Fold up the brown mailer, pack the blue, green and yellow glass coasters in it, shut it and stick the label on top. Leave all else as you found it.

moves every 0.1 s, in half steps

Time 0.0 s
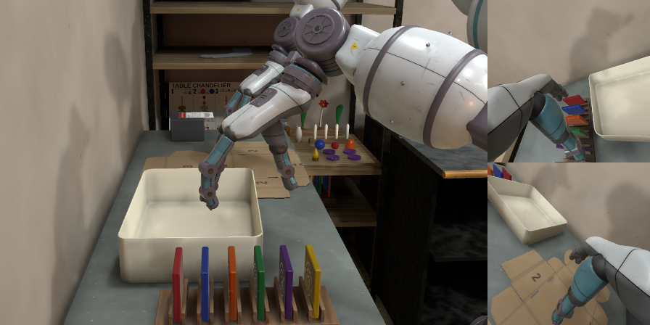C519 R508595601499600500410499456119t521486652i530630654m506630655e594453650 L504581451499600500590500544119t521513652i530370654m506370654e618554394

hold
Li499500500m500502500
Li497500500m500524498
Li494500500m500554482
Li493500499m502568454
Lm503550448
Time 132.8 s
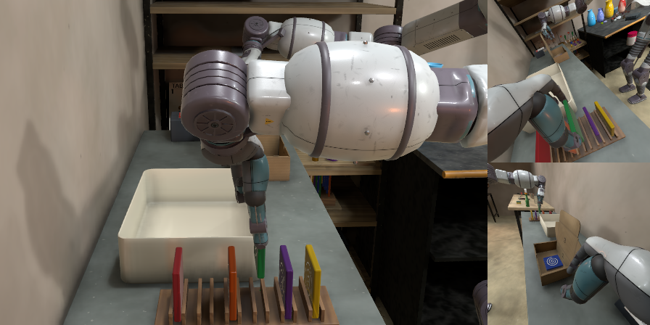C519 R511590666530590468441491420017t521532653i523584655m508554593e617555701 L507590439517598501506500400052t521493653i521394655m509446580e603538423

hold
L500494500
L503472501501500502500
L502446506500500506500
L505434522498500512500
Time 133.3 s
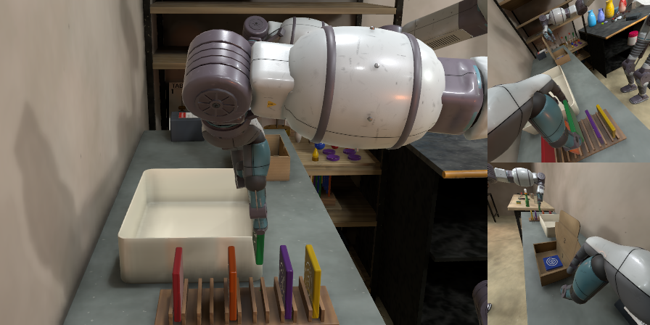C519 R510589666529590468441491420017t521532653i523584655m508554593e617555701 L507582440514599501506500400053t521493653i521394655m509445579e605536421

L508440546499500513500
L513464575499500513500e534496473
L515488595501500513500e532504478
L514500602501498513500e526512485
L515502604501498513500e520512490
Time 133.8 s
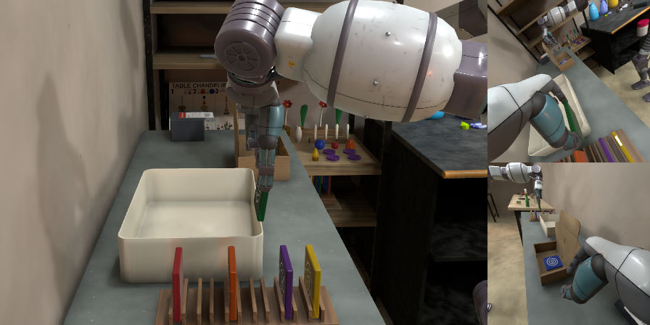C519 R510589666530590468441491420017t521532653i523584655m508554593e617555701 L509576463502600499507498400053t521493653i521394655m509445579e613536415

L515502604501500513500e513512495
L515500604501500513500e508512499
L515500604501500513500e503512501
L515502604501500513500e500514504
L515504604501498513500e495516509
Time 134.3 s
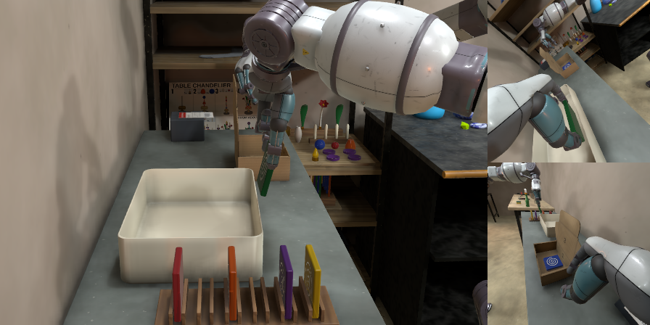C519 R511589666530590469441491420017t521532653i523584655m508554593e617555701 L513577491490599497508498400053t521493653i521394655m509445579e614539415

L515500604502498514500e492514512
L515500604502500514500e487516516
L515502604501500513500e480518521
L515502604501500513500e476518525
L515500604501500513500e473518528
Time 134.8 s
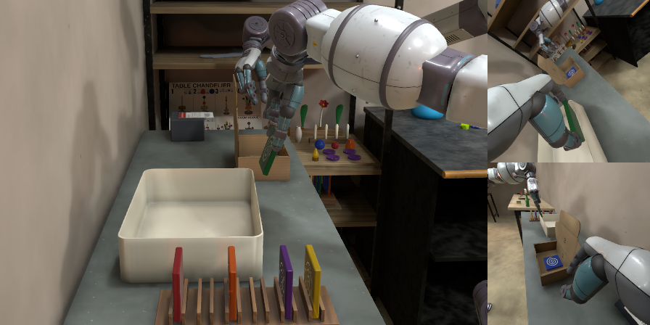C519 R510589666530590469441491420017t521532653i523584655m508554593e617555701 L516577519478598497509499400053t522493653i521394655m509445579e609544420

L515500604499500513500e470520532
L516502603499500513500e468522537
L516500603501500513500e467522540
L514498602502500514500
L514504602499500513500
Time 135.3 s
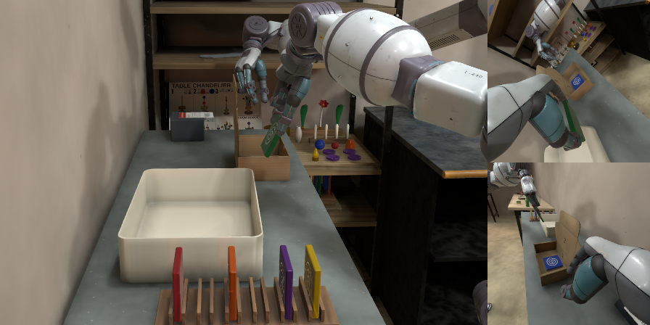C519 R510589666530590469441491420017t521532653i523584655m508554593e617555701 L520577547466594496509499400053t522493653i521394655m509445579e599549431

L514506602499500513500
L510510604499500513500
L508514603502500514500
L505520602502500514500
L502524601499498513500
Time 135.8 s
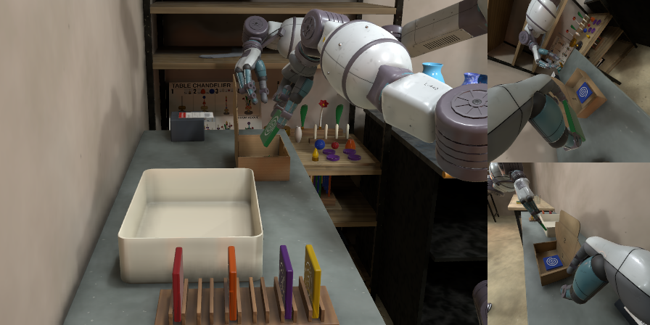C519 R510589666530590469441491420017t521532653i523584655m508554593e617555701 L521581575456589495510500401053t522493653i521394655m509445579e589558449

L497528598499498513500
L493532598500500515500e473528576
L489540595500500515500t500475498i503524498m500499500
L486542592499500513500
L484542593499500513500
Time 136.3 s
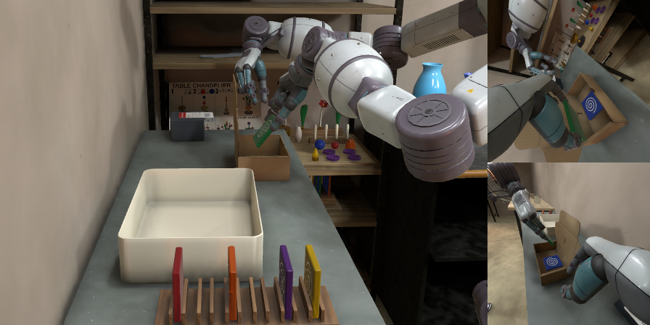C519 R510589666530590469441491420017t521532653i523584655m508554593e617555701 L518591602445584493511499401053t521493653i522394655m509444579e582566472

L485544590499500513500
L484558576499500513500
L482570555500500511500
L483572527
L490566506
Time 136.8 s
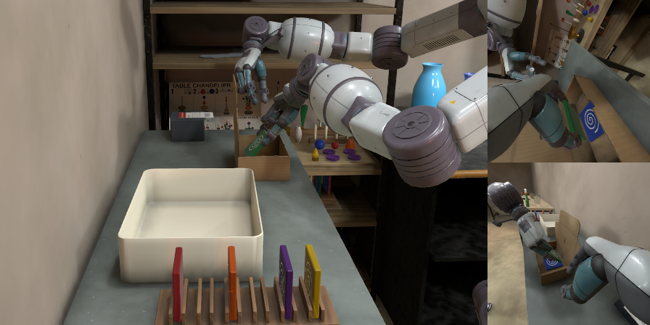C519 R510589666530590468441491420017t521532653i523584655m508554593e617555701 L513607617439579493512500401053t521492653i522393655m509444579e582575489

L498546496503500490500
L507530495502500480500
L506520498502500473500
L504526498502500473500e492486506
L499526498502500473500e490488506
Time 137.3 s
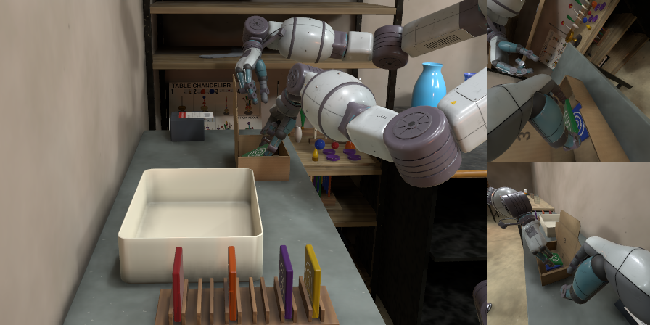C519 R511589666529590468441491420017t521532653i523584655m508554593e617555701 L515615617455589495511500401053t521492653i522393655m509444579e582575490

L497528499501500471500t501481499i502519499
L497530497501500471500t500494500i500506500
L493524499503500475500t500501500i500499500
L495512498502500484500
L500504500t500501500i500499500
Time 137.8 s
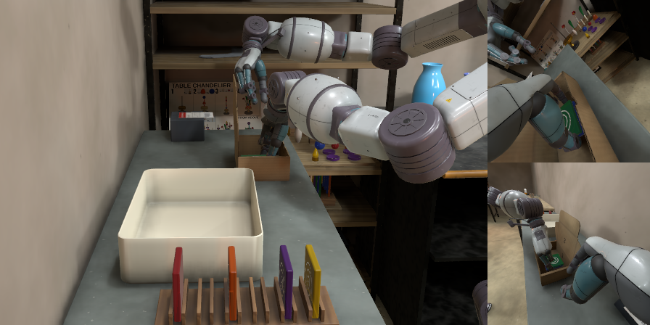C519 R510589666530590469441491420017t521532653i523584655m508554593e617555701 L515621617474597497511500401056t521495653i521391655m509444579e581575492

hold
L500500500t500502500i500498500
Lt500506500i500493500m500501504
Lt501509500i500489500m500502508
Lt501506500i500493500m500502509
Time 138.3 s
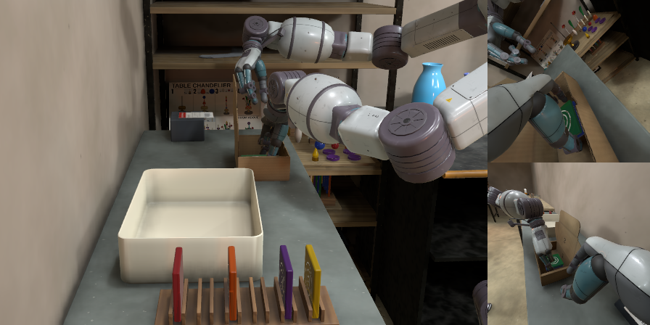C519 R510589666529590468441491420017t521532653i523584655m508554593e617555701 L515621617474597497511500401067t521502653i521382655m509446584e581574493

L500484500m500501509
L500458500m500500506
L501430497m500499504
L503414492
L505416470498500496500m500500501
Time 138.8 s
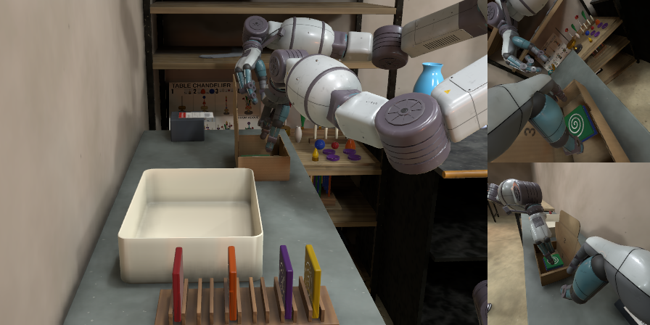C519 R510589666529590468441491420017t521532653i523584655m508554593e617555701 L515605616474596497511500401069t521503653i521382655m509445592e578570491

L507430439500500494500m500500501
L511450416501500493500e504474425
L513458406501500491500
L514460403501502491500
L515466405501502491500
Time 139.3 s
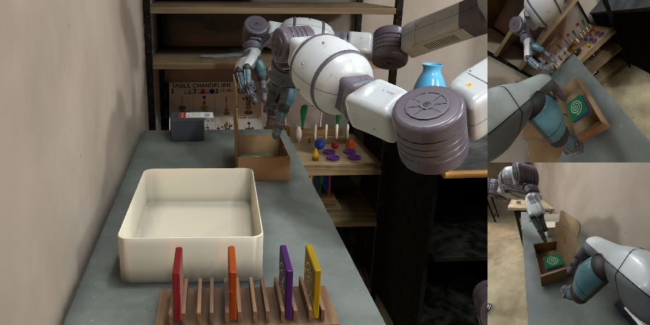C519 R510589666529590468441491420017t521532653i523584655m508554593e617555701 L519592592480598498510500401069t521503653i521382655m509446593e580563472

L513472404501500491500
L509478401498500490500
L507486396498502490500
L504494394501502491500
L502502395501500491500
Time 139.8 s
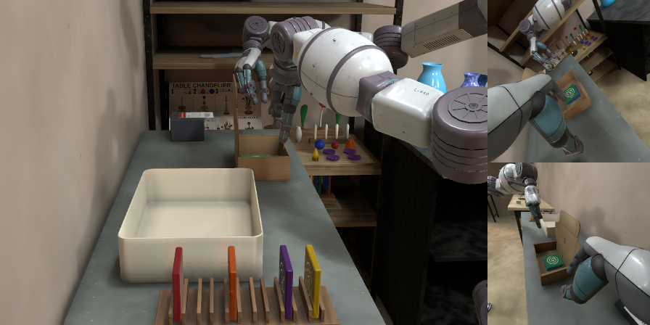C519 R510589666529590468441491420017t521532653i523584655m508554593e617555701 L522587565486599499510500400069t521503653i521382655m509446593e588559452

L501504396501500491500e539482432
L501504398501502491500
L501502396499502492500
L501504396499500492500
L501504398501500491500
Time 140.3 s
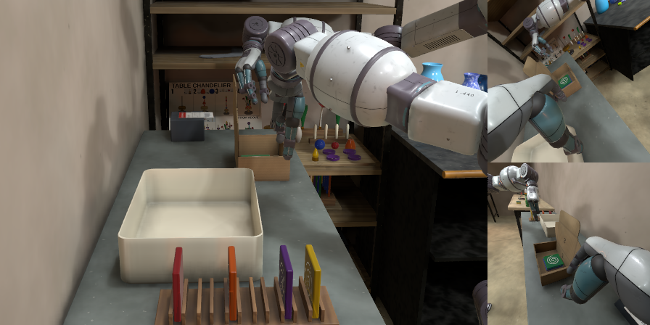C519 R510589666529590468441491420017t521532653i523584655m508554593e617555701 L522588537493600500509500400069t521503653i521382655m509446593e600555434

L501502398501500491500
L501504398499500492500
L500502399499502492500e536474457
L501502398499502492500e533474460
L501502396499500492500e534478462
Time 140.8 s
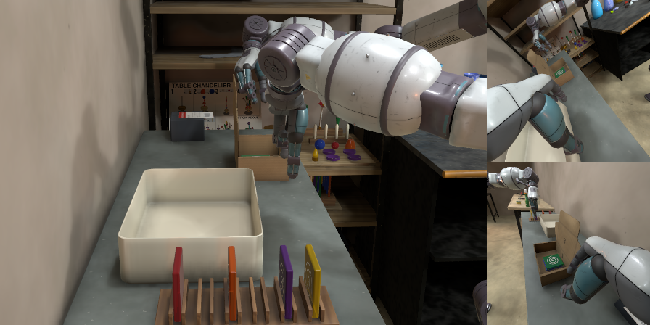C519 R510589666529590468441491420017t521532653i523584655m508554593e617555701 L523589509500600500508500400069t521503653i521382655m509446593e611549421

L501506398501500491500e532480467
L500502399501500491500
L500500399499500492500
L501506398499502492500
L501504398499502492500
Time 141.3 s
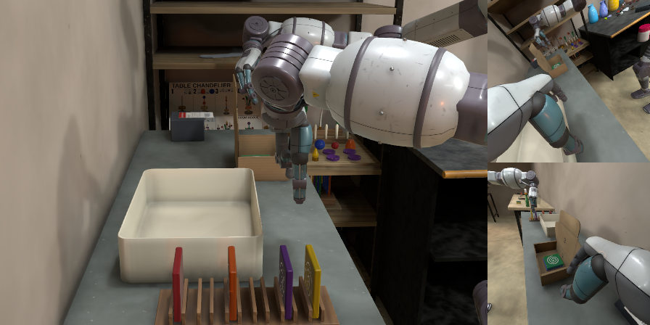C519 R511589666529590468441491420017t521532653i523584655m508554593e617555701 L524590481508600501507500400069t521503653i521382655m509446593e619545414

L501502398500500494500
L501502398500500494500e515478483
L501504398499500492500
L500502399499502492500
L500506400499502492500
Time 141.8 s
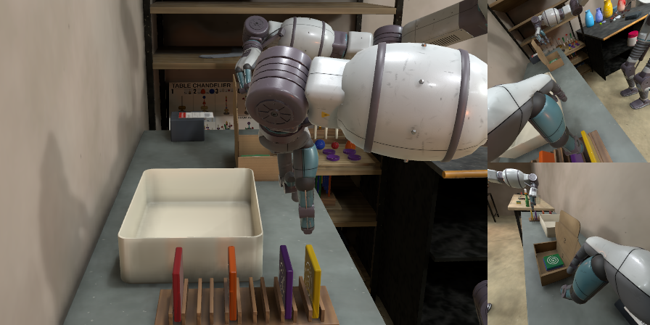C519 R511589666529590468441491420017t521532653i523584655m508554593e617555701 L525590453514599502506501400069t521503653i521382655m509446593e623541410

L501512402499500492500
L503520428498500494500
L501524465
L499520492
L500510500
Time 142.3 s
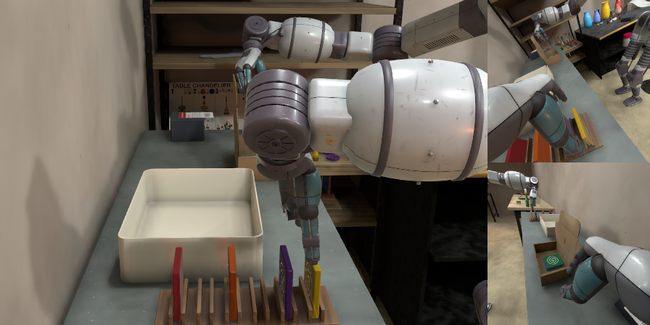C519 R510589666529590469441491420017t521532653i523584655m508554593e617555701 L525595440517599501506500400069t521503653i521382655m509446593e623541410

hold
hold
L503504501t500499500
L509516501
L515532500t500497500i500502500
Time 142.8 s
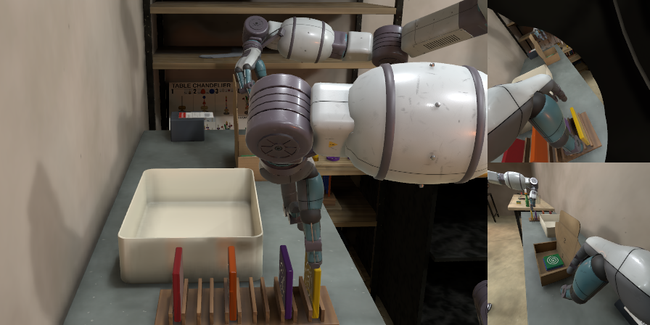C519 R510589666529590468441491420017t521532653i523584655m508554593e617555701 L527598440517599501506500400068t522502653i521382655m509446593e624541410

L512544502t500494500i500505500e509506496
L505548502t500491500i500508500
L500538500t500490500i500510500
L500524500t500499500i500505500
L500512500t500495501i500503501m500500499
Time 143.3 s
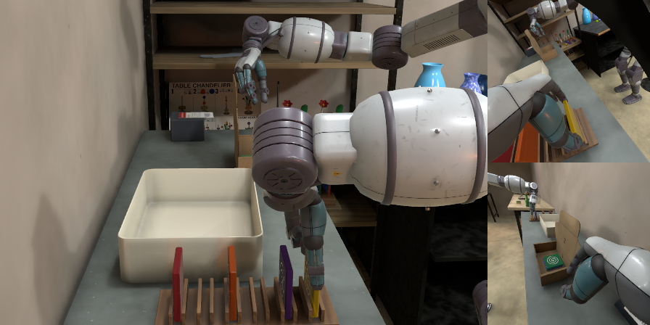C519 R510589666529590469441491420017t521532653i523584655m508554593e617555701 L528607440517599501506500400056t522495653i521391655m509446593e625544410

Lt500487501i501510501m500500496
Lt501476500i502520500
Lt501477499i502521499m500500496
Lt501477498i502523498m500500496
L500498500m500500496
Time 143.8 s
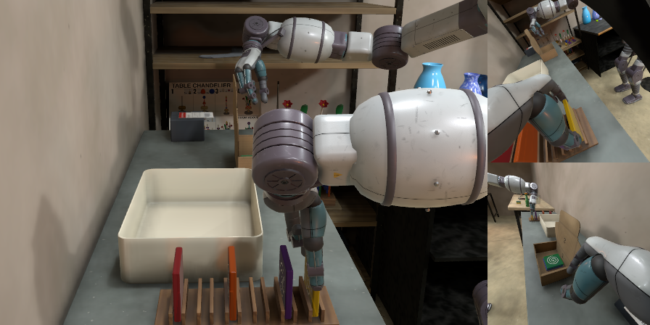C519 R510589666529590468441491420017t521532653i523584655m508554593e617555701 L528607440517599501506500400052t522491654i522392655m509445587e625544410

L500490500i502523499m500500496
L500478500m500500496
L500460500
L500444500m500500496
L498430501
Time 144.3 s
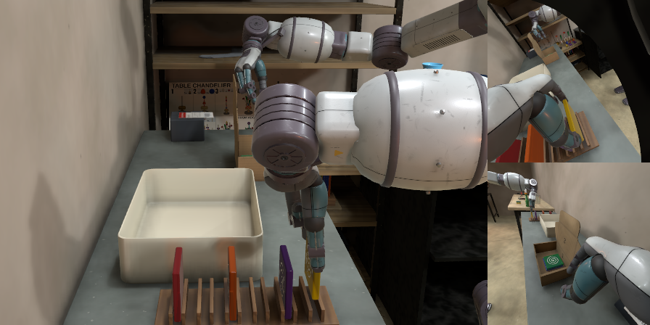C519 R510589666529590469441491420017t521532653i523584655m508554593e617555701 L528598440517599501506500400052t522491653i522392655m509445581e625542409

L498428501
L500454500m500499498
hold
hold
L500500500
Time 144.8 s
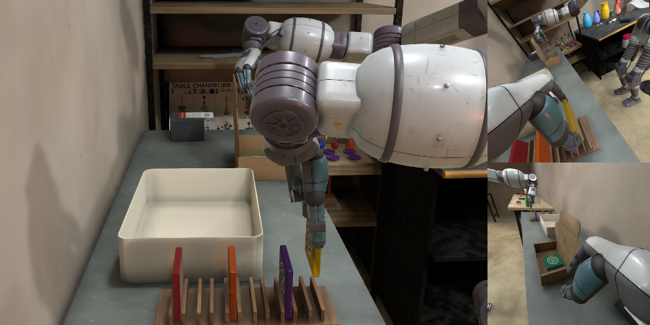C519 R510589666530590469441491420017t521532653i523584655m508554593e617555701 L527590440517599501506500400053t522491653i522392655m509444579e625539408

L500494500
L502472499501500502500e504484494
L502448504500500506500
L502434521500500511500
L501440545499500513500
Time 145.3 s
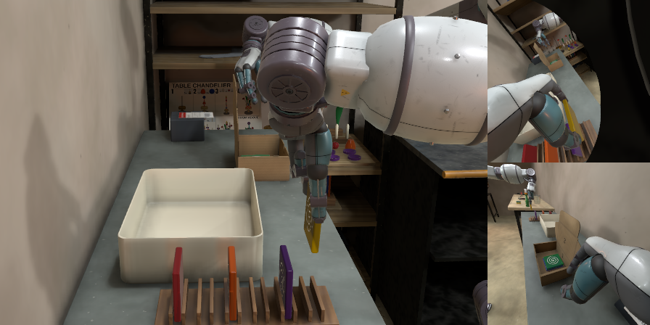C519 R510589666530590469441491420017t521532653i523584655m508554593e617555701 L528579443511599500506500400053t522491653i522392655m509444579e627535406

L497462572499498513500
L497488594498498512500
L497502603500500511500e499506503
L494500602501500513500
L496498601502500514500
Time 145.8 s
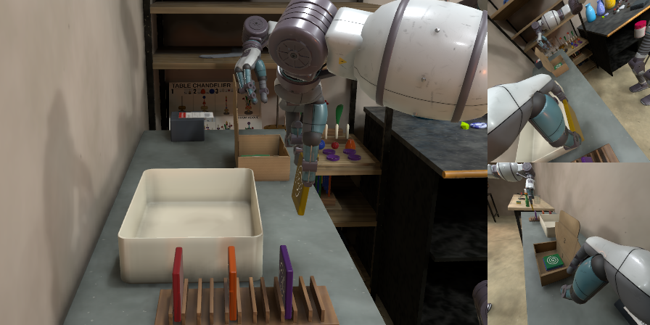C519 R510589666530590468441491420017t521532653i523584655m508554593e617555701 L526576469500600499507499400052t522491653i522392655m509444579e627535406

L499502602501500513500
L499500602501498513500
L497502603501498513500
L497502603501500513500e475516519
L497502603502500514500t502478499i501523499e470516521
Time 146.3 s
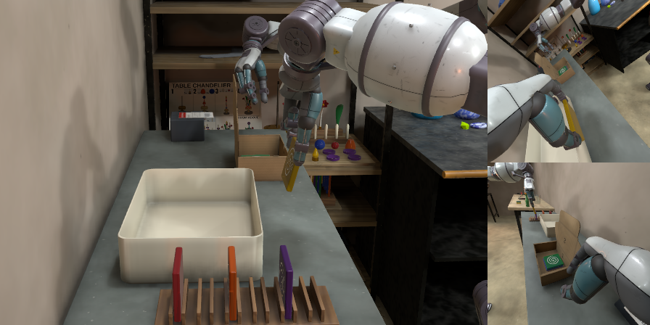C519 R510589666530590469441491420017t521532653i523584655m508554593e617555701 L525577497488599498508499400052t522491653i522392655m509444579e622541411

L496498601500500515500e469520526
L497500603499500513500e464524532
L497498603499500513500
L499504602501500513500
L496500601501498513500
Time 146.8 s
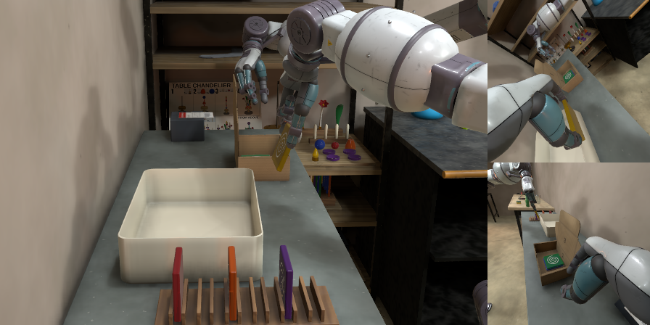C519 R510590666530590469441491420017t521532653i523584655m508554593e617555701 L523577525476597497508499400053t523491654i521392655m509444579e611547420

L496498601500498515500
L499502602500500515500
L499502602501500513500
L499502602501500513500e454520558
L498504600499500513500
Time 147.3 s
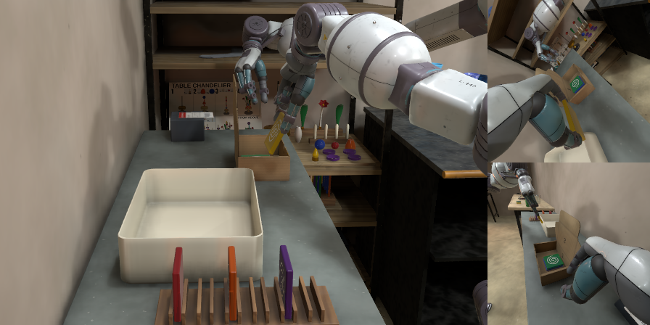C519 R510589666530590469441491420017t521532653i523584655m508554593e617555701 L521577552465594496510499400053t523491654i521392655m509444579e599554435

L500510600499500513500
L502516601499500513500
L502518601500500515500t500477498
L502522599500500515500
L498528596499500513500
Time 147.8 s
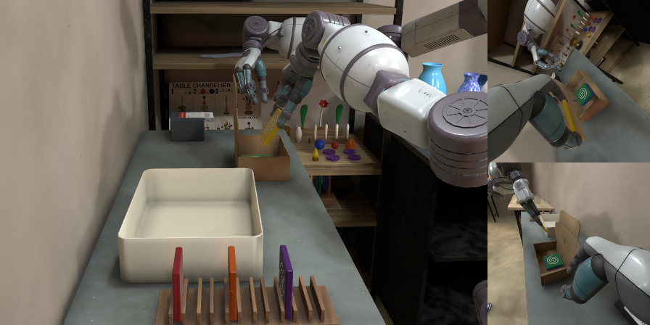C519 R510589666530590469441491420017t521532653i523584655m508554593e617555701 L521582580454589495510499401052t523491653i521392655m509444579e588562454

L494532596499500513500
L489536595500500515500
L488542591500500515500
L487544590499500513500t499478499i503523499
L484544589499500513500e489526578
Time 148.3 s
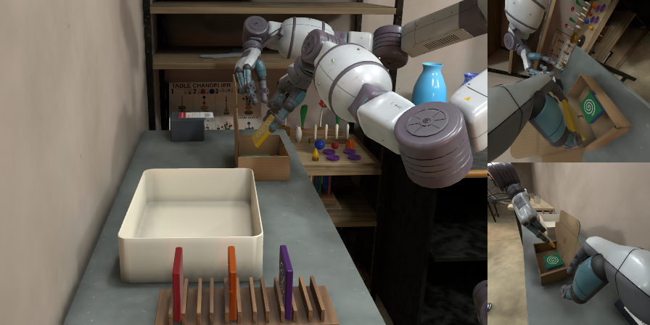C519 R510589666530590469441491420017t521532653i523584655m508554593e617555701 L517592605444583493511499401053t522491653i521392655m509444579e583571476

L481550581499500513500e495526571
L481558569500500511500e503530559
L483564537500500506500e510528535
L489560509501500502500e515524509
L498546496503500490500e509512501
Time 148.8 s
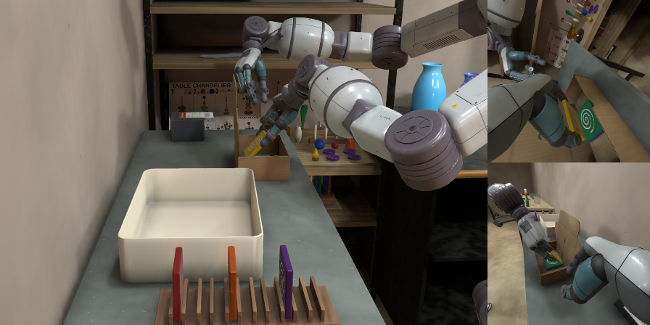C519 R510589666529590468441491420017t521532653i523584655m508554593e617555701 L513608617440580493511500401053t522491654i522392655m509444579e583577490

L505528496502500480500
L506520498503500475500
L504526498502500473500
L502528499502500473500
L497526499502500473500t501483500i501517500
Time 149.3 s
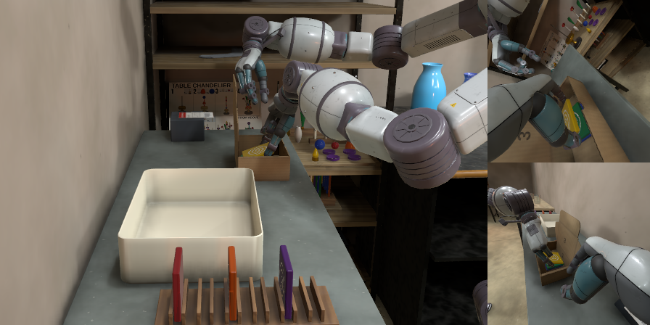C519 R511589666529590468441491420017t521532653i523584655m508554593e617555701 L515614617460592496511500401053t521491653i522392655m509444579e583577491

L495526498502500473500t500494500i500506500
L495524498502500473500t500501500i500499500
L496514500501500482500
Lt500501500i500499500
hold
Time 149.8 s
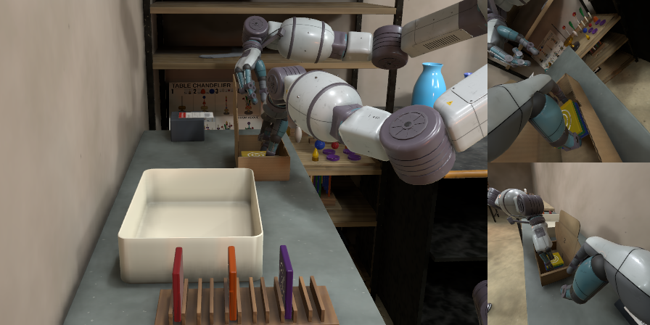C519 R510589666530590469441491420017t521532653i523584655m508554593e617555701 L515619617475597497511500401056t521494653i522390655m509444579e582576494

Lt500502500i500497500
Lt500508500i500493500m500501504
Lt500509500i500491500m500500507
Li500495500m500500507
L500486500t500502500m500500508
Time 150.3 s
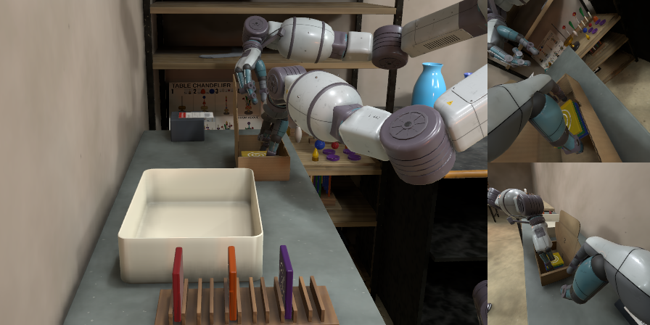C519 R510589666530590468441491420017t521532653i523584655m508554593e617555701 L515618617475597497511500401069t521503653i521381655m509445585e582576494

L500460500m500500507
L500436494502498499500t500497500i500502500m500501506
L503422486504496498500t500494500i500506500
L503428471508490493500t500491500i500509500
L505452455514482486500t500490500i500510500m500500501
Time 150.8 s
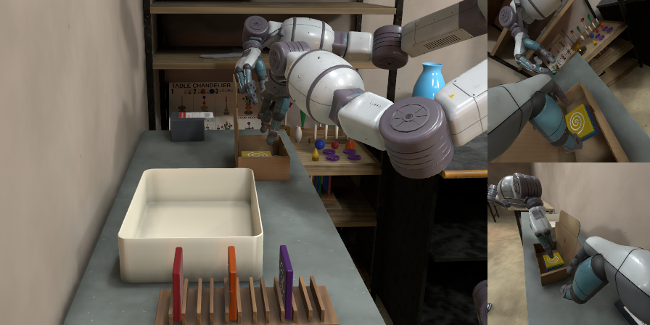C519 R511589666529590468441491420017t521532653i523584655m508554593e617555701 L515601613478597500517504401058t521496654i522389655m509446592e580571490

L504472442519476483500t500490500i500510500
L507480439523474482500t500490500i500511500e531518433
L507478437523474482500t500491500i500511500e535516432
L508480436521476483500t500491500i500504500
L508482436520476481500t500493500i500504500
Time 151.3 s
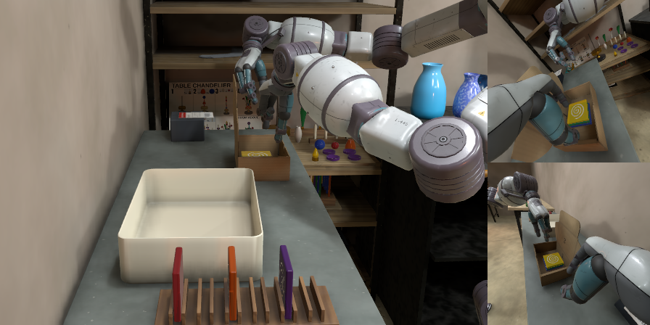C519 R510589666529590468441491420017t521532653i523584655m508554593e617555701 L518595596492598517541519411037t521482654i522402655m509446593e588576473

L508482436520474481500t500498500i500503500
L505480438521474483500t500498500
L499480440521476483500t500496499i500506499m500500499
R493498499497504499500t500497500i500504500 L490476444521476483500t500500499i500501500m499500500
R482494499494510496500t500493500i499507500 L483474449520476481500t500499500m499500500
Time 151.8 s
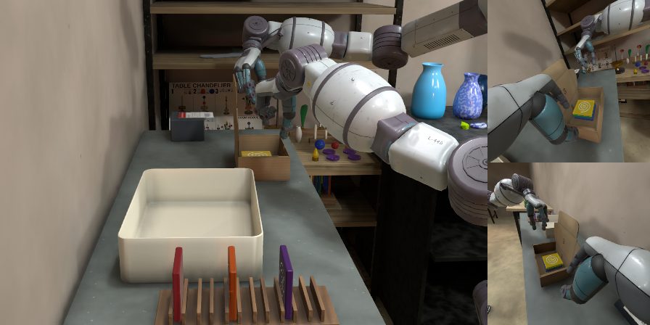C519 R509589666529590466439491421019t521530653i523586655m508554593e617555701 L518588581502593536564526428031t521478653i522407655m508446593e599580458

R471492497489516494500t500491500i499510500 L475472454520476481500m500500501
R458490493484522493500 L468470459521474483500
R454490493482526492500t500496500e484500487 L461470462521474483500
R454488493482528492500 L455472464521476483500
R454488493482528492500 L451478470521476483500
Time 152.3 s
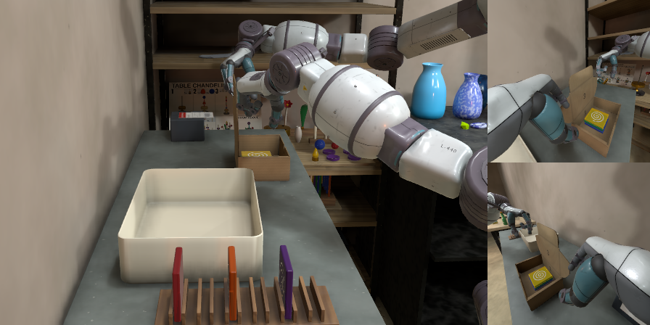C519 R498586663526581447423485439032t521522653i522594655m508554593e613555697 L508580571507583555583526451031t521478653i522406655m509446593e604582454

R454488493482528492500 L449488476522474485500
R454488493482526492500 L445500482521474483500
R453490491484526492500 L440506486521474483500
R456496488484526493500 L439516493520476485500
R462510481487522495500 L442528502516478487500
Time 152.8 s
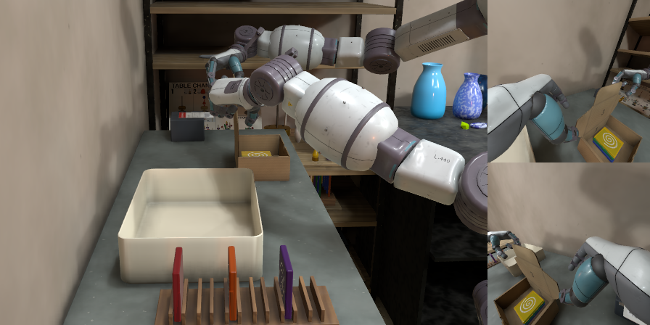C519 R485583660517569430409484462032t521522653i522595655m508554593e609557692 L493581567505570572595519475031t521478653i522406655m509446593e604586459

R470524475490516497500 L455534512511484491500
R482526477496508500500 L473534520506492498500
R493522483 L490526517
L497512510
R501502497
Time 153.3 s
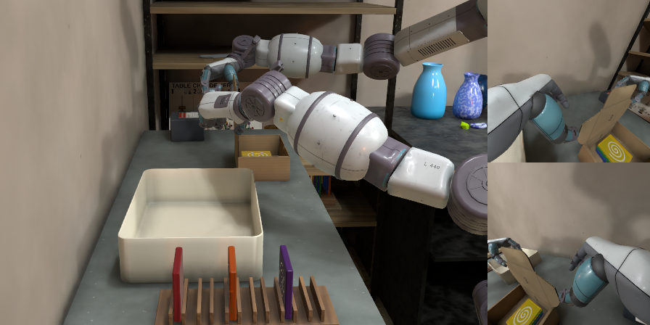C519 R482587655514567427407483467032t521522653i522595655m508554593e608561689 L487587571503567574597517481031t521478653i522406655m509446593e604589466

hold
hold
R500500489 L497502508
R501498480 L493500514
R503500481 L498500516
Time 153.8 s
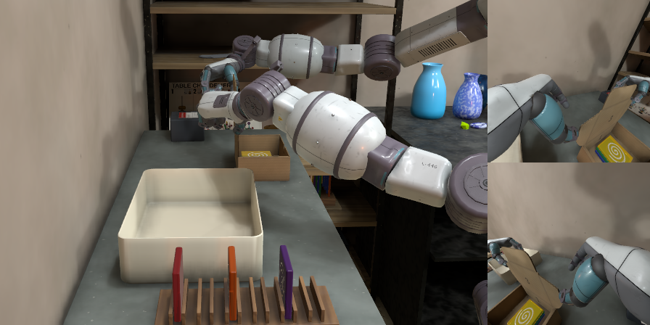C519 R482588652514567427407484467032t521522653i522595655m508554593e608562689 L487587573503567574597517481031t521478653i522406655m509446593e603590467

R510498487 L507500512
R520498492e523506519 L519500509
R529500490t503500500 L529500512
R536502487 L535500518t503500500
R540502481t506501501 L540502525
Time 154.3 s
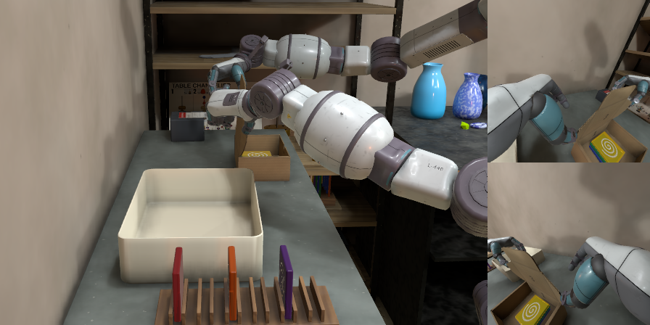C519 R489587651515567427407484466035t517519653i522595655m508554593e615564693 L493587575503567574597517481034t517480653i522406655m509446593e605591466

R541500468 L539500536t506498500
R537500459t508504501 L533500545t506497500
R529500454 L522502549t506497500
R520500453t502504500i500497500 L512502549t503498500i500503500
R510502455t500502500i500498500 L502500547t500498500
